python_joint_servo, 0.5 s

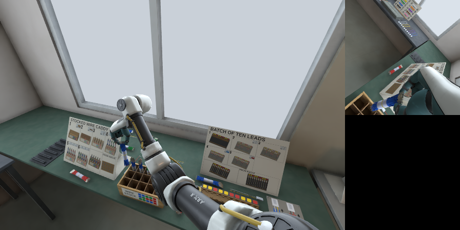R joints 50 9 79 36 -102 -38, 610 -217 1101, 0 0 -100, 66 75 0, 9, tips 15 30 124, 15 65 125, 6 45 63, -10 43 56, -21 39 53. Torso joints 448. Base. Head -40 32. Camera 62 -62 1573, 65 -55 -53, -64 -76 0
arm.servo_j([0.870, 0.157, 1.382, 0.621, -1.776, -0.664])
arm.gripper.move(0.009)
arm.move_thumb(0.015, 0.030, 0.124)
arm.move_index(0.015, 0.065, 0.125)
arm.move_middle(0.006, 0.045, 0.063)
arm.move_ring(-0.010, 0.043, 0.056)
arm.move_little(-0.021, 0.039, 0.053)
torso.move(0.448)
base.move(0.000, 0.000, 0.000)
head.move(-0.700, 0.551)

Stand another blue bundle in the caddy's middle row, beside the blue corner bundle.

arm.servo_j([0.790, 0.147, 1.413, 0.579, -1.683, -0.725])
arm.gripper.move(0.000)
arm.move_thumb(0.017, 0.048, 0.119)
arm.move_index(0.018, 0.047, 0.120)
arm.move_middle(0.006, 0.045, 0.062)
arm.move_ring(-0.010, 0.042, 0.056)
arm.move_little(-0.020, 0.039, 0.053)
head.move(-0.698, 0.551)
